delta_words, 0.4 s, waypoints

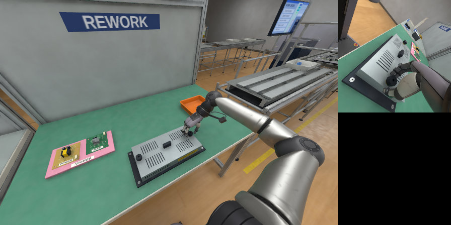R 109 442 374, 1 100 0, -94 1 -34, 33, tips 13 17 104, 20 62 105, 5 62 105, -9 34 55. Base. Camera 1306, 0 63 77, 100 0 0

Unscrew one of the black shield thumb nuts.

R left 2 near 1 cw 58 open 1t500500500i499500500m500499500r500500499 B500500500
